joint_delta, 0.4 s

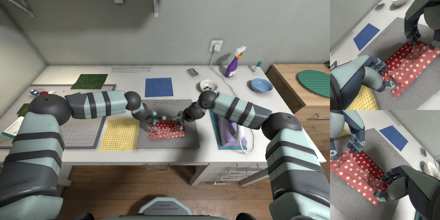R joints 78 31 93 93 65 24 -34, 512 -74 193, -26 18 -95, 96 8 -25, 38, tips 12 14 104, 18 65 105, 3 65 106, -11 65 102. L joints 92 24 71 95 55 17 -18, 507 48 195, -27 -20 -94, -96 3 27, 37, tips 12 -15 105, 18 -64 105, 3 -64 106, -10 -65 103. Torso joints 810. Base. Head 0 52. Camera 131 0 816, 61 0 -79, 0 -100 0

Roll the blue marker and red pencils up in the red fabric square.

R480530480590460610535508t500497500i500504500m500503500r500503500 L489507488580503630579508t500504500i500497500m500497500r500497500 T499 B500500500
